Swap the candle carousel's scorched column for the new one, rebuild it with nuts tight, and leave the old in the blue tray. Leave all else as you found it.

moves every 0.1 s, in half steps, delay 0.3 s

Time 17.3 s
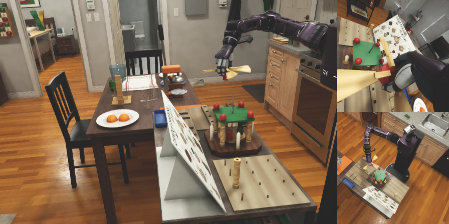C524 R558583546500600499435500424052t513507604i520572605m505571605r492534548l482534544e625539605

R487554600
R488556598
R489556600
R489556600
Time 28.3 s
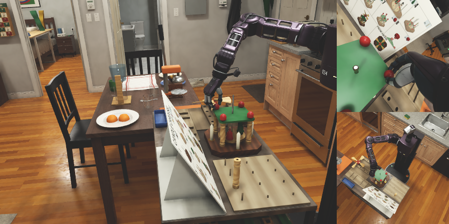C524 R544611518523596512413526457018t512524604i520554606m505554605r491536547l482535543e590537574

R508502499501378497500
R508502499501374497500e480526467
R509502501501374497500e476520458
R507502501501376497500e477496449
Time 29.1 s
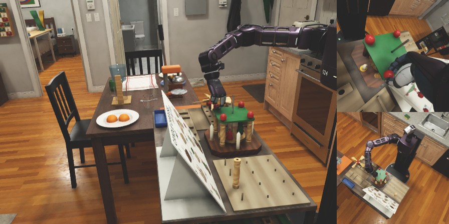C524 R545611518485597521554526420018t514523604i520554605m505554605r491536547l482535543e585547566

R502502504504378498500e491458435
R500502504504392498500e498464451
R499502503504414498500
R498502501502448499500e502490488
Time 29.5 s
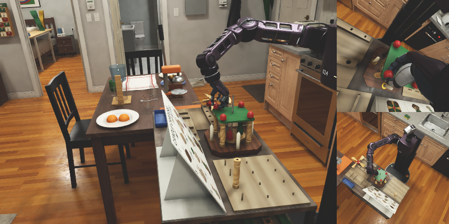C524 R545611518474597504594526479019t514523604i520554605m505554605r491536548l482535543e582538553

R500502500
hold
hold
R501502497503516501500t499504499i500497499m500498499
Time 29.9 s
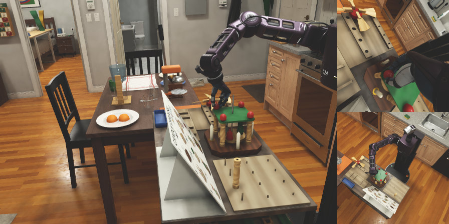C524 R545611518477597488586526544019t514523604i520554606m505554605r491536548l482535544e581533547

R500502496503536501500t500501500i500499500m500499500
R502502495500570500500t500498500i500502500m500502500e500504504
R501502493500600500500t501496500i499504500m500504500
R500500496501618502500t501493500i499508500m500508500r500500501l500499501
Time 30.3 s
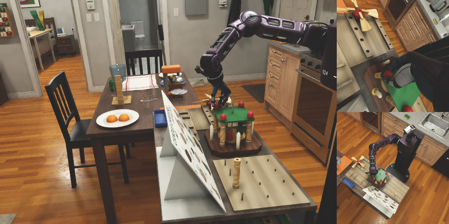C524 R545611518477597487585526545019t513523604i520554606m505554605r491536548l482535544e581533547

R500500496500620500500i500508499m500508500r500500503e508522553
R500498496498618501500t500497500i500505499m500505500r500498505l501498503e510526563
R500498496498618501500i501501500m500501500r500499503l501498503e514528568
R500498494500618500500e520522565
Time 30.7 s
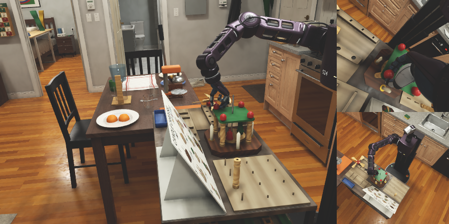C524 R545612518474597500597526498025t513520604i519558606m505557605r492536548l482535544e582534550

R500500496500620500500r500500502e523516562
R498498496499620503500i500499500l500500502
R499498498499618503500e524486542
R497496499498620501500r500500501e520484533
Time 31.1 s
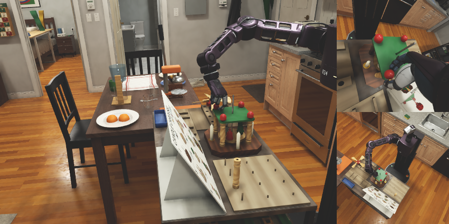C524 R545612518483597519563526427035t513516604i520563605m505563605r492535553l483533547e584539562

R497498499498618501500l500500501
R497498499498614501500r500499501
R502498499498608501500
R502498499498606501500e503474490
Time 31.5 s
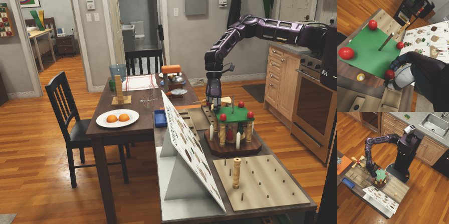C524 R545612518505596526479526406034t513516604i520562605m505562605r492535554l482532549e589537571

R501498502500606500500e498516505
R499500503500610500500e495542515
R500500504498616501500
R501498502499620503500
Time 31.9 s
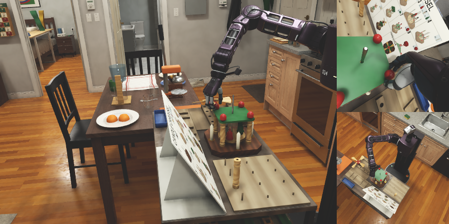C524 R545611518522597515419526447034t513516604i520562605m505562605r492534555l482532550e590528569

R502498499501620502500
R504500500500618500500e480492452
R505500502500618500500e482482445
R505498502500618500500e483476438
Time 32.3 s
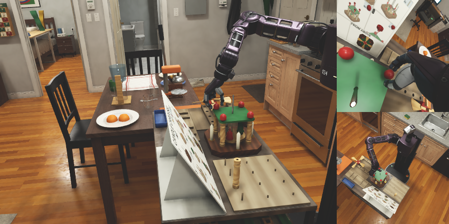C524 R545611519526596494406526520034t513516604i520562605m505562605r492534555l482532550e588534569

R506498500500618500500e484478435
R508498499500618500500e489476435
R507498497500620500500e490488444
R506498498502608499500e494492453
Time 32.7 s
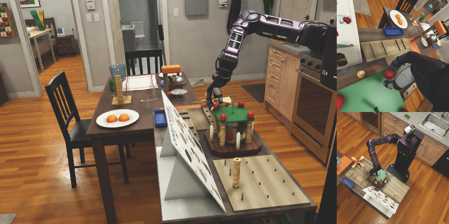C524 R545612519516596479443526578034t513516604i520562605m505562605r492534555l482532550e585531558

R506500498502592499500e494498464
R504498498501562502500e498492475
R504498498500530500500
R503498497
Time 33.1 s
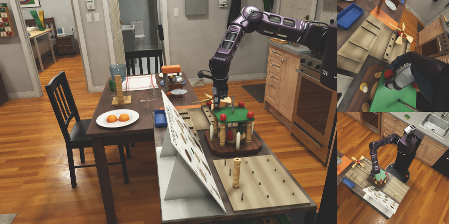C524 R545612518493597475528526593034t513516604i520562605m505562605r492534555l482532550e583528547

hold
hold
Rt500505500i500495500m500495500
hold
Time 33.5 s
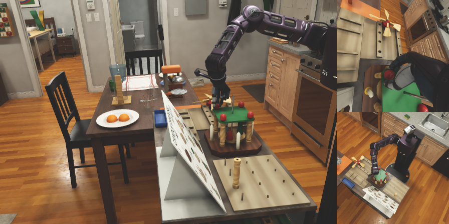C524 R545611518486597478553526581034t513516604i520562605m505562605r492534555l482532550e582527544

Ri500495500m500495500
Rt499504500i500494500m500495500
Rt499504500i500494500m500495500
Rt500504500i500494500m500495500
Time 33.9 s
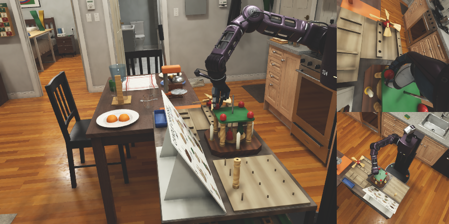C524 R545611518487597478552526581026t513520604i520558605m505558605r492534555l482532550e582527544

Rt500502499i500498499m500499499
Rt501507498i499497498m500498498r500500499l500501499
R501500497501496502500t501508498i499496498m500497498r500500497l501500498
R501500497501476502500m500496499
R502498499500450500500i499495499l501500498
R500498500500418500500r500500498l500500498
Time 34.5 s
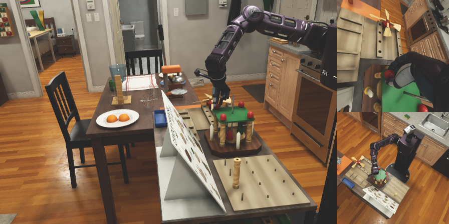C524 R545611518487597478552526581020t513523604i520555605m505555605r492534555l482533549e582527544

R497500499500392500500t499507499r500500498l500500498e510480520
R497500497502376499500r500500498l500500498e510494539
R498500496502374499500e510512561
R498500494500374500500r500501498l500501499e512526577
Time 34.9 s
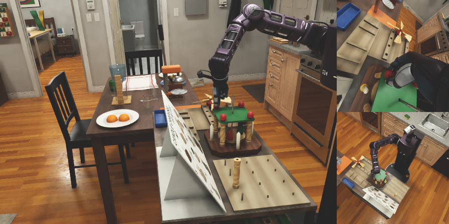C524 R545611518494597475523526594019t514523604i520554605m505555605r492534552l483533547e583526545

R500500494500374500500e516534582
R501500491500374500500e517552584
R501500491500376500500e519548574
R501500493500376500500e521528556
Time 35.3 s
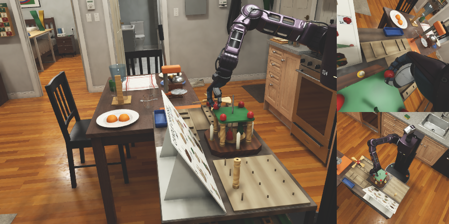C524 R545611519516597479443526578019t514523605i520555605m505555605r492534550l482533545e585527556

R503500492500376500500t499506498r500501499l500501499
R504500494500376500500
R504500494500378500500
R505500496502378499500
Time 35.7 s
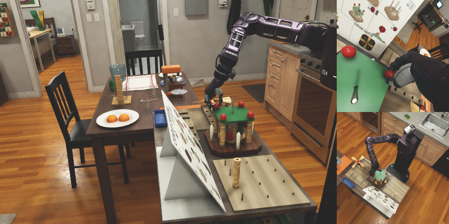C524 R544611518526597499404526506019t513523605i520554605m505555605r492534549l482534545e589535570

R505500496502378499500e497550508
R507502497500376500500
R506502500500376500500
R506500500502374499500t499508499i500497500e481524469
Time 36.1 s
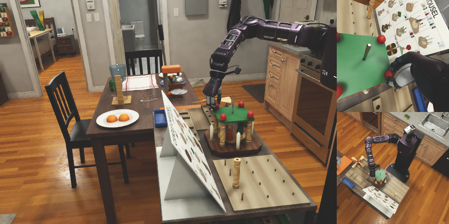C524 R544611518516596521441526424019t513523604i520554605m505555605r492535548l482534544e591539575

R506500500502372499500e472512453
R506502500501372497500e473490444
R505502502501370497500e473466433
R505502502504372498500e474454426
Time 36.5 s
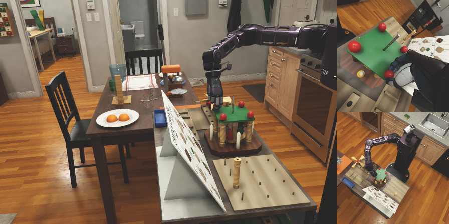C524 R545611518494597525519526405019t513523604i520554606m505555605r492535548l482534544e588548572

R503502503504372500500e481460432
R502502504502372499500e487454430
R502500504502374499500e490452433
R500500504504388498500e496462448
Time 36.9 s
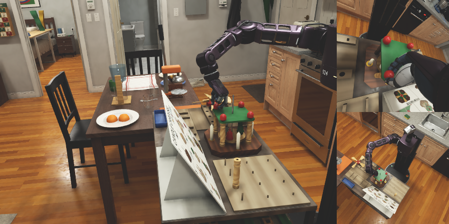C524 R545611518477597511586526455019t513522605i520554606m505554605r492535548l482534544e583542560

R499500503504408500500e500476468
R501500502504442500500
hold
hold
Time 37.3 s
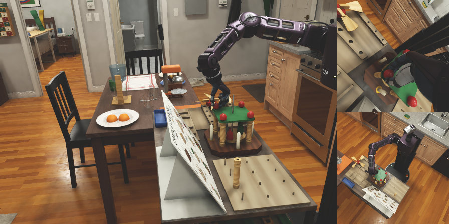C524 R545611518476597490591526532019t513523605i521555606m505554605r492535548l482534544e581534549

R501500497500516500500t500506498m500498499
R501500497500536500500t500502499i500498499m500499499
R503502497500570500500t500499500i500501500m500501500e498506505
R502500495501598502500t501497500i500503500m500503500
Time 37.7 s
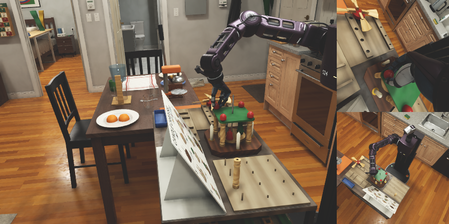C524 R545611518478597487584526547019t512523605i520555606m505554605r492535548l482534544e581532547

R501500493501614502500t501496500i500505500m500505500
R500500496500618500500t501493500i499509499m500508500r500500502l500499502e507522549
R500498496500620500500t501495500i499507499m500506500l500499503e510530563
R500498496498618501500t501498500i499503500m500503500r500499505e518526570
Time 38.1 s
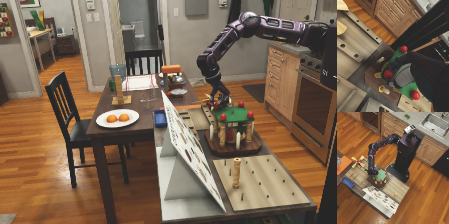C524 R545611518474597498596526507023t511521605i521556606m505556605r492535548l482534544e581533548

R500498494498618501500e520520565
R500498494498618501500r500499504l500500501e521510558
R498498496500618500500i500499500l500500501
R497498499501618502500l500500501e524488542
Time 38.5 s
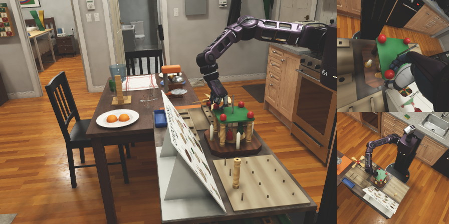C524 R545611518483597520563526427035t512516605i520564605m505563605r492535552l482533546e583538559

R497498499499618503500l500500501e523494540
R499498498498618501500r500500501l501499503
R499498498498616501500e510466504
R500498500498612501500e506470498
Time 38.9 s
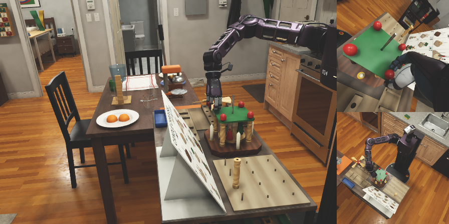C524 R544611518503596527489527404034t513516605i520563606m505563605r492534555l482533548e588538569

R500500500498612501500e502502506
R501500502498616501500e497518503
R500500504500620500500
R499496503501620502500
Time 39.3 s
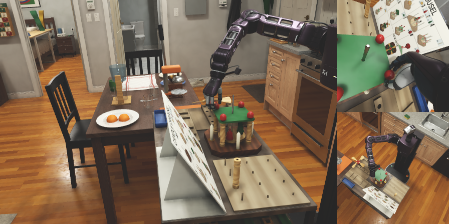C524 R544611518519597518430526434034t513516605i520563606m505563605r492534556l482532550e590533572

R503498501501620502500e483492464
R504498500501618502500e481488454
R505498502500618500500e482486449
R505498502500620500500e482484445
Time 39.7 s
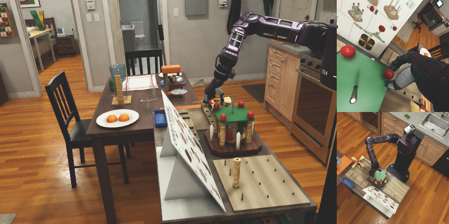C524 R544611518526596496405526516034t513516605i520563606m505563605r492534556l483532550e589534570

R506500500500620500500e483478436
R506500500500618500500e486476434
R506498500500618500500e489478435
R506498498500616500500e492488447
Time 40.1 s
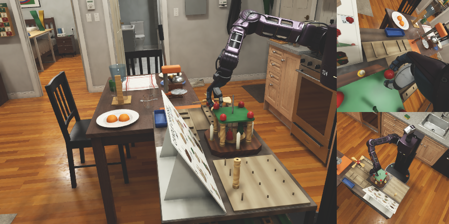C524 R545611519516596479440526576034t513516605i520563606m505563605r492534556l483532550e585532560

R506498498502602499500e493494457
R506500498502582499500e495498467
R504498498501552502500
R503498497501522502500
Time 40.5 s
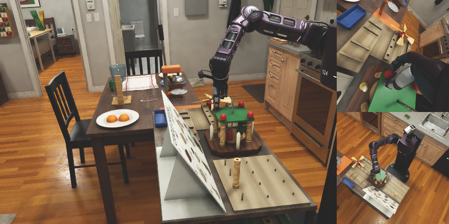C524 R545611518494596474524526593034t513516605i520563606m505563605r492534556l483532550e583528548

R504498498500504500500
hold
hold
Rt500505500i500494500m500496500
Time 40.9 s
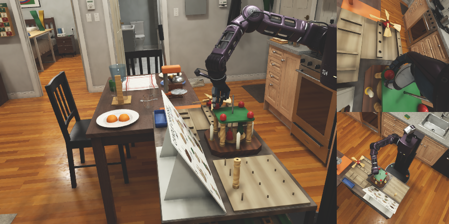C524 R545611518486597478552526581034t513516605i520563606m505563605r492534556l483532550e582527544

hold
Rt500505500i500494500m500496500
Rt500505500i500494500m500496500
Rt500504500i500494500m500496500
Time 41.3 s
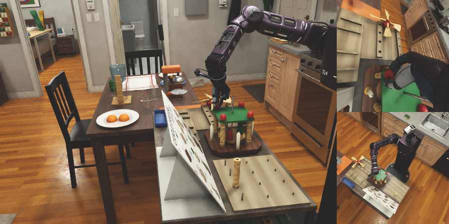C524 R545611518486597478552526581032t513517605i520561606m505562605r492534556l483532550e582528544

Rt500499500i500496500m500496501
Ri500499499m500496500
Rm500495500
R500500496500492500500t500506499i500495499m500499499
R500500496500470500500t500508499i499494499m500498499r500500498l500500498
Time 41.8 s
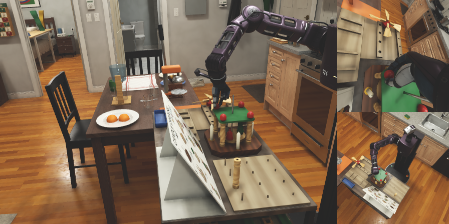C524 R545611518486597478552526582021t513521605i520554606m505556605r492534556l483532550e582527544

R499498498500440500500t500508498i499494499e505486502
R497498499500408500500t500507498i499493498m500496498r500500497
R497500497500384500500t500508498l500500498
R498500496500376500500r500500498e511496547
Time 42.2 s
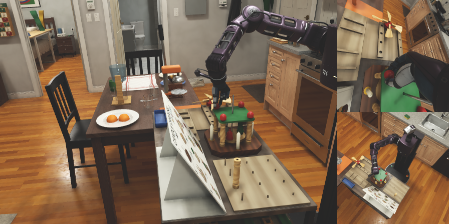C524 R545611518488597477545526585020t513522605i521554606m505555605r492534555l482532550e582527544

R498500494500374500500r500500498l501500498e510514567
R500500494500374500500r500500498l501501498e511534580
R501500491500374500500e515544585
R501500491500374500500m500496499r499500498e518552581
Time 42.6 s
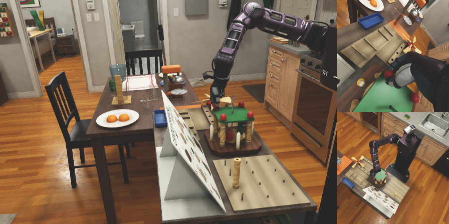C524 R545611519507597475476526593019t513522604i521553606m505554605r492534553l482533547e584524549

R501500493500374500500
R503500492500374500500r500501498l500500499
R505500491500374500500
R506500493500376500500
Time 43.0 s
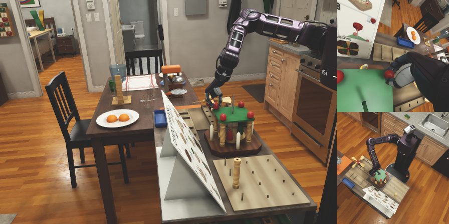C524 R544611518524596490412527541019t513523604i521553606m505555605r492534551l483533545e587532565

R507500495499380498500
R507502495499380498500
R507502497499378498500
R508502499500376500500e490536491
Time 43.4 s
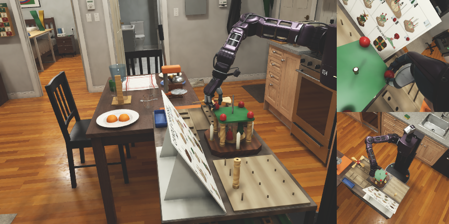C524 R544611518523596512413526458018t512523604i521553606m505554605r492535549l482533545e590537574

R508502499499374498500e485534480
R506502500499374498500e477526464
R507502501501374497500
R507502501502372499500e473492444
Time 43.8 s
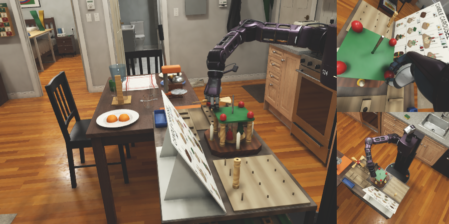C524 R545611518510596525464526411018t513523604i521553606m505554605r492535549l483533544e590544574

R505502502502374499500e475462434
R503500503502372499500e478454429
R502500504502372499500e484460433
R500500504502372499500i498494498m500498499r499501499l500501499e487456432
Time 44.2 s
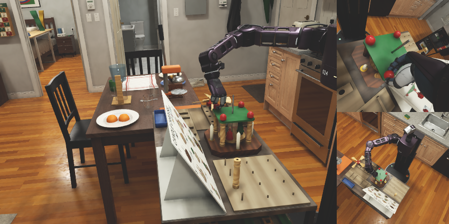C524 R545611518487597522546526415018t513522604i521553606m505554605r492535549l483533544e585547566

R500500504504378498500e493454436
R499500503504396498500e498464451
R498500501502418499500
R500500500502452499500
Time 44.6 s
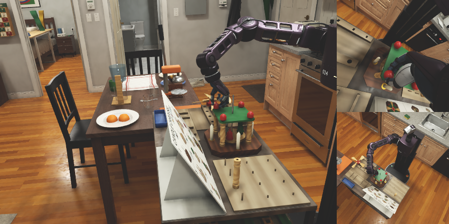C524 R545611518474596501596526493018t514522604i521553606m505554605r492535549l482534544e582537553

hold
hold
R500502496501504502500t499506499i499493498m500498500
R500502496501516502500t499503499i500497499m500499500e500496494
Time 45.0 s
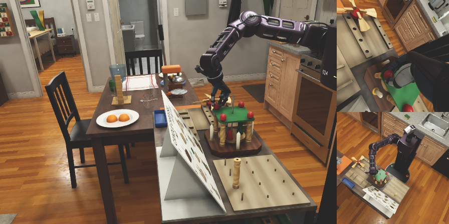C524 R545611518478597487585526547018t514523604i520553605m505554605r491535548l482534544e581533547

R500500496500536500500t500499500i500501500m500501500
R501500493500568500500t500498500i500503500m500502500
R501502493500598500500t501495500i499504500m500504500
R502502495500616500500t500493500i499508500m500507500r500500501l500500501
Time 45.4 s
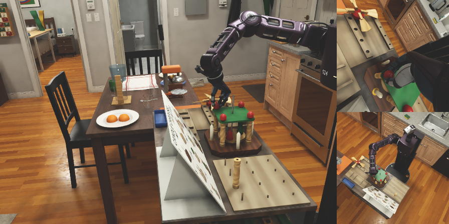C524 R545611518477597488586526544019t513522604i520553605m505554605r491535548l482534544e581532547

R500500496500620500500i499508499r500499504l500498502e508516546
R500498496499620503500t499498500i500505500r500499503l500499504e511520560
R500498496499618503500i500501500m500501500e516522567
R500498496498616501500r500498503l500500502e521520567
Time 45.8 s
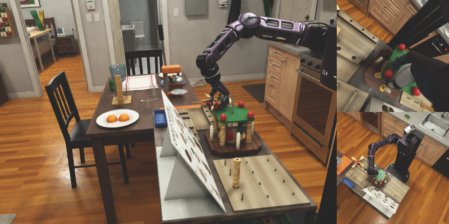C524 R545611518474597503596526488028t513518604i520558606m505559605r491535548l482534544e582534550

R498498496498618501500l500500501e523514562
R498498496500618500500l500500501
R498498496500620500500r500500501l500500501e523486540
R498498496498618501500r500501501l501500501e522492539
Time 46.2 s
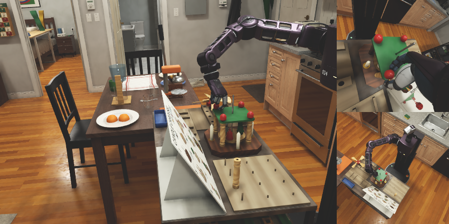C524 R545611518483596520563526427035t513516604i519563605m505563605r491534551l482533547e585538562

R497498499499618503500l501500501e518486527
R498498501498616501500r500501501
R500498500498612501500l500500501e507464495
R502498499498612501500e503494501
